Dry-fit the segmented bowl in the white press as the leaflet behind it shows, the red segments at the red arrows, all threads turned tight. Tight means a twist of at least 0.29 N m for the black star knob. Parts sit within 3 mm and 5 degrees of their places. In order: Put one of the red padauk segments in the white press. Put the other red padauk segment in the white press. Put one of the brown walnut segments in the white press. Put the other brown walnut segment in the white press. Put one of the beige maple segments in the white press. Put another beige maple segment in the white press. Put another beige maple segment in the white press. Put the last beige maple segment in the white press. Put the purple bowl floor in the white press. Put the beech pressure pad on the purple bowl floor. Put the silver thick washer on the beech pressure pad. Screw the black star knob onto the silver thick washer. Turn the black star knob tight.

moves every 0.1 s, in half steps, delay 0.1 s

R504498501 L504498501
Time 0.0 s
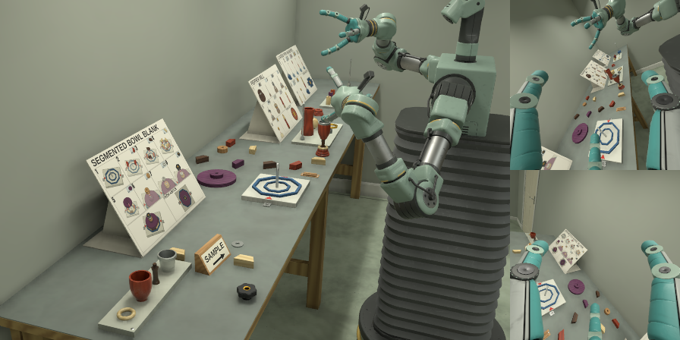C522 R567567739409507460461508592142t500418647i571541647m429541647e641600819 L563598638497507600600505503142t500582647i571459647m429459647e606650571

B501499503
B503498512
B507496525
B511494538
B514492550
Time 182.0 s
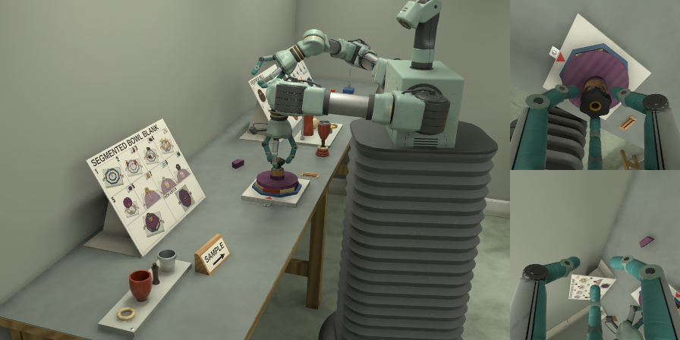C522 R506611751418557495554572456052t500466646i529517646m470517646e606595799 L521667686500600500416500555055t500535646i531483646m469483646e527595616

L503498497500364500500
L502496499500362500500
L502498499500362500500
L502498499500364500500
L502498499500364500500
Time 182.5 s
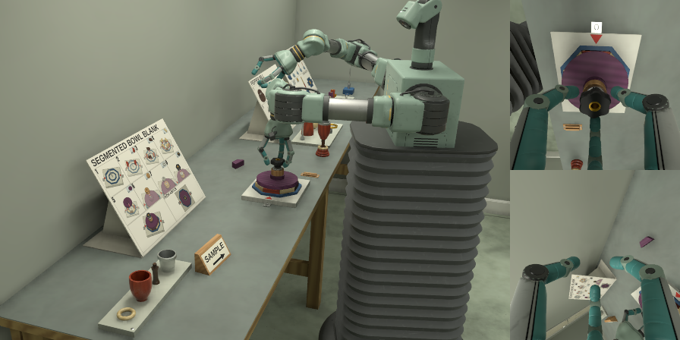C522 R507611751418557495553572456052t500466646i529517646m470517646e606595799 L521667686500600500409500459055t500535646i531483646m469483646e527601615

L503498497500364500500
L503498497500364500500e502542499
L503498497500364500500
L502498499500376500500t500496500i496502500m504502500
L501496498500396500500
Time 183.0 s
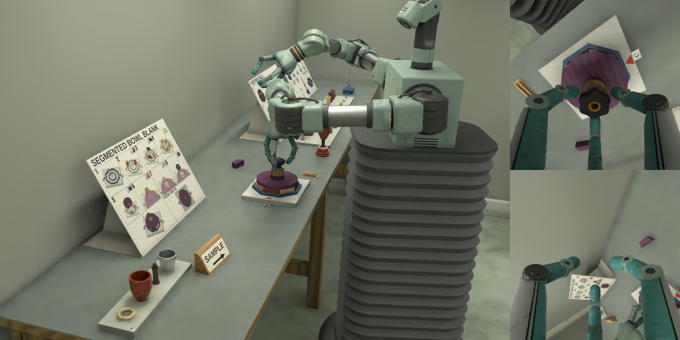C522 R506611751418557495553572456052t500466646i529517646m470517646e606595799 L521667685500600500484500401053t500534646i530483646m470483646e527609615

L502498499500428500500t500496500i496502500
L502496499500460500500t500496500i496502500m504502500
L502498499t500496500i500499500
Lt500501500i499500500m500500501
Lt500495498i492504497m507504497
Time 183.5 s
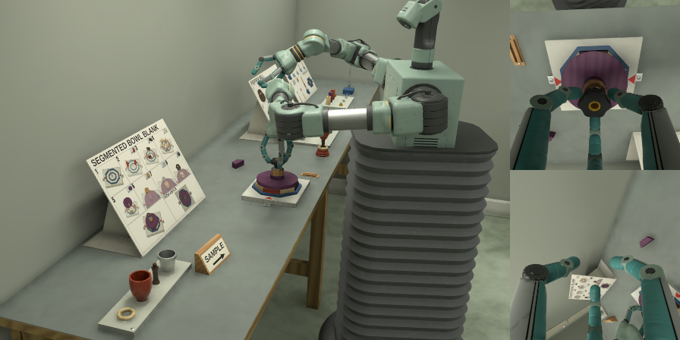C522 R506611751418557495553572456052t500466646i529517646m470517646e606595799 L521667686500600500516500401044t500530646i526485646m474485646e527611615

Lt500489496i484509494m514508494
Lt500484494i480512491m519511491
Li481511492m518510492
L501496496502504501500t500486495i482511492
L501496496501524502500
L501496496499548502500
L502496499499584502500
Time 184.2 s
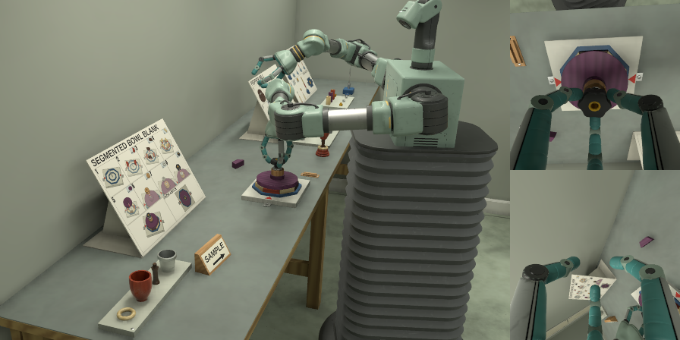C522 R507611751418557495553572456052t500466646i529517646m470517646e606595799 L521667685500600500505500400042t500528646i525485646m475486646e527610615

L502496499500612500500
L502496499500632500500
L501496496500638500500
L503496497500640500500
L503496497500638500500
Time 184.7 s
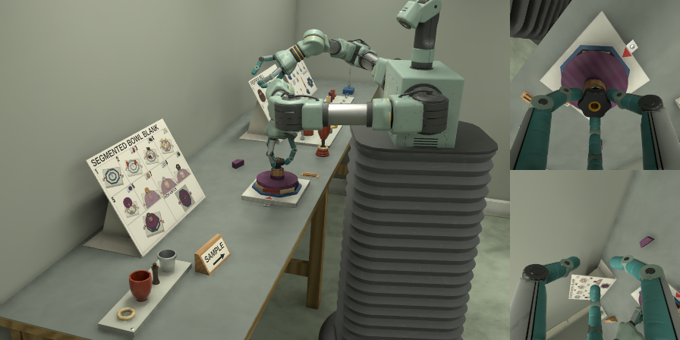C522 R506611751418557495554572456052t500466646i529517646m470517646e606595799 L521667686500600500425500434042t500528646i525485646m475486646e527603615

L503496497500638500500
L503496497500640500500
L503496497500640500500
L501496496500640500500
L501496496502638501500
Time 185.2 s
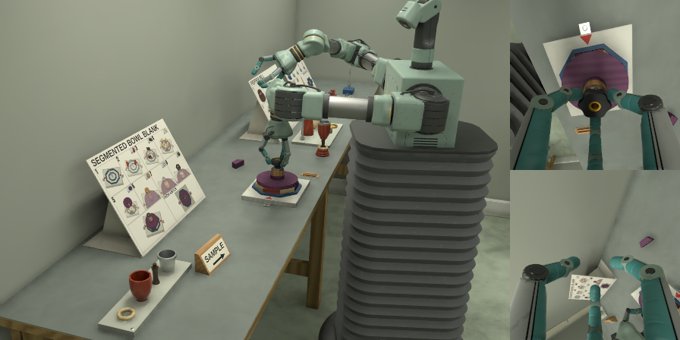C522 R506611751418557495554572456052t500466646i529517646m470517646e606595799 L521667686500600500404500529042t500529646i525485646m475486646e527596616

L501496496502640501500e501484502
L501496496500640500500i483512492m518509492
L501496496499640502500
L501496496499638502500
L501496496500638500500
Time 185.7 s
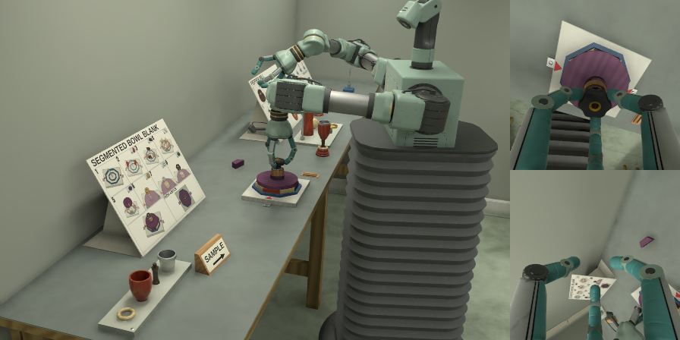C522 R507611751418557495553572456052t500466646i529517646m470517646e606595799 L521667686500600500465500594042t500529646i525486646m475486646e527592617

L501496496500640500500
L501496496500640500500
L501496496500640500500
L501496496500640500500
L501496496500640500500
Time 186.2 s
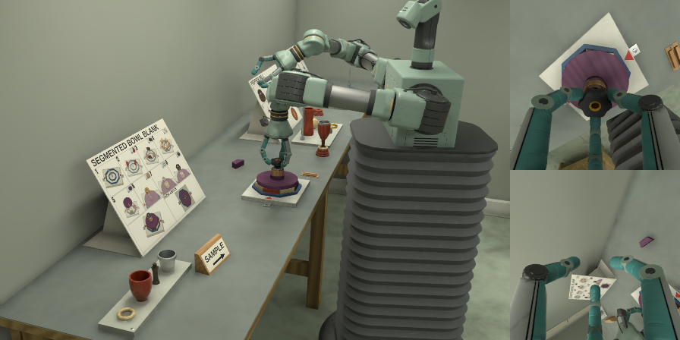C522 R506611751418557495553572456052t500466646i529517646m470517646e606595799 L522667686500600500561500579042t500529646i525486646m475486646e528587618

L501496496499640502500
L501496496499638502500
L501496496499634502500
L501496496500616500500
L501496498500592500500t500489496i487508495m513507495
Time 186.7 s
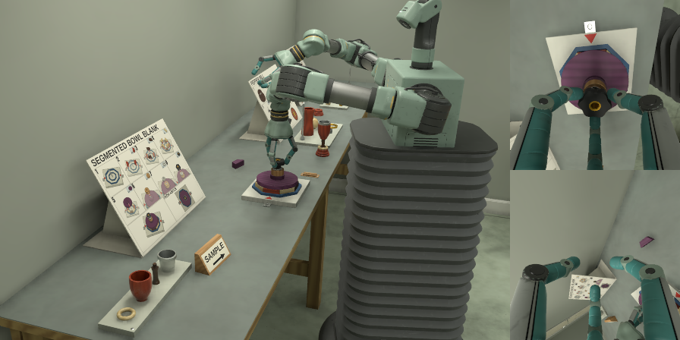C522 R507611751418557495553572456052t500466646i529517646m470517646e606595799 L521667686500600500599500483042t500529646i526486646m476486646e529584619

L501496498500554500500t500496499i495503499m504502499
Lt500501500i501500500m499500500
L503496497500496500500t500502500i502499500m498499500
L503498497500480500500t500503500i502499500m497498500
L503498497500460500500t500503500i502498500
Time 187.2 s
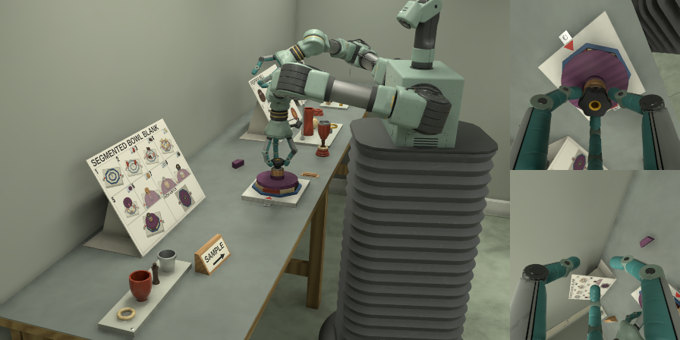C522 R507611751418557495553572456052t500466646i529517646m470517646e606595799 L521667685500600500593500463046t500531646i528485647m474485646e529583619

L502498499500442500500
L502498499500412500500i502498500m498499500e496520499
L502498499500386500500t500501500m498499500
L503498497500368500500t500501500m498499500
L501498496500360500500t500501500
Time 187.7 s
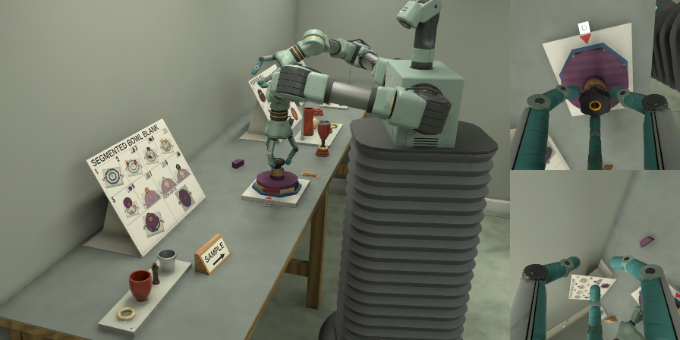C522 R507611751418557495553572456052t500466646i529517646m470517646e606595799 L521667686500600500598500518053t500534646i530483647m470483646e528586618

L502496499502360501500
L502496499502360501500
L502498499500360500500
L503498497500358500500
L502498499500358500500
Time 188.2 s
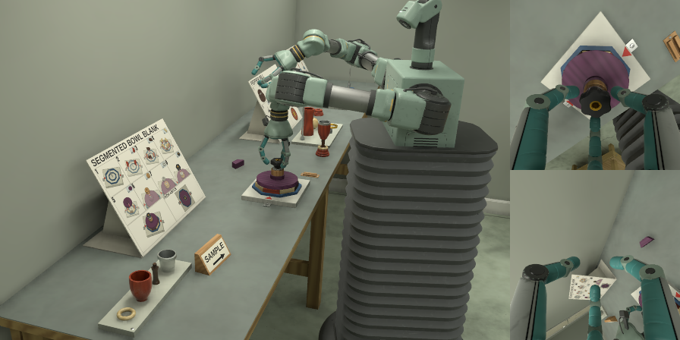C522 R507611751418557495553572456052t500466646i529517646m470517646e606595799 L521667685500600500535500594054t500535646i531483647m470483646e528589617

L502498499500358500500
L502498499500360500500
L503498497500360500500
L503496497500360500500
L503496497500358500500e497534495
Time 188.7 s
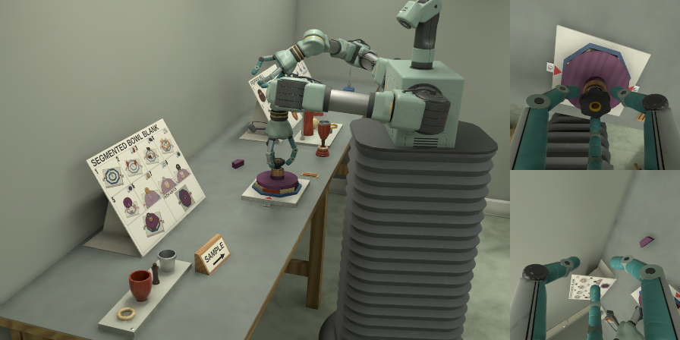C522 R506611751418557495553572456052t500466646i529517646m470517646e606595799 L521667686500600500430500572054t500535646i531483647m470483646e527593616

L501498498500358500500
L501498498500358500500
L501498498500360500500
L503498497500364500500t500496500i496502500m503501500
L503498497500382500500t500495500i495502500m504502500
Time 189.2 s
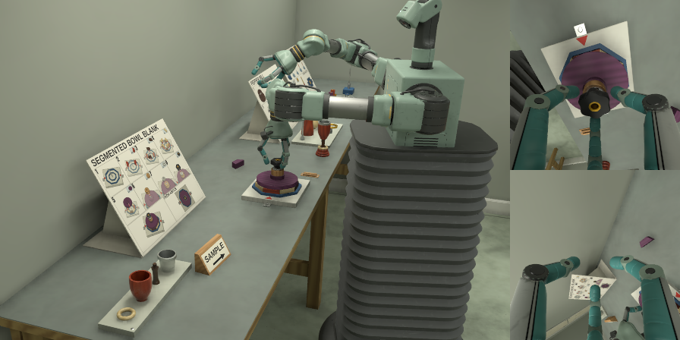C522 R506611751418557495553572456052t500466646i529517646m470517646e606594799 L521667685500600500403500477053t500534646i530483647m470483646e527600615

L504498499500408500500t500495500
L502498499500444500500t500495500i495502500m503502500
Lt500495500i496503500m499500500
Lt500497499i495503498m504502499
Lt500492497i487506495m511507496
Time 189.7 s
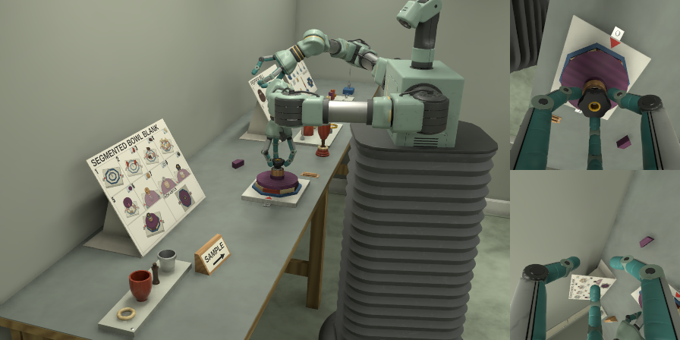C522 R507611751418557495553572456052t500466646i529517646m470517646e606594799 L521667685500600500421500439045t500529647i526485647m473484646e527603615

Lt500487494i481510491m519511492
Lt500486494i480511491m519511492
Li480510491m518510492
hold
L502496499502516501500
L502496499500548500500
L502496499500584500500
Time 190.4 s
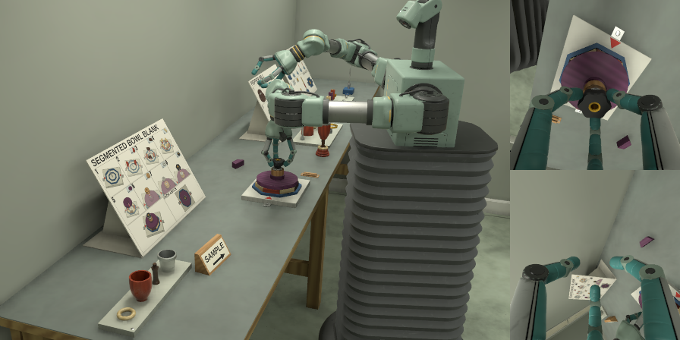C522 R506611751418557495554572456052t500466646i529517646m470517646e606594799 L521667685500600500416500446041t500528646i525486646m474486646e527602615

L502496499499614502500
L502496499499632502500
L502496499500640500500m519508492
L502496499500642500500
L503496497500642500500
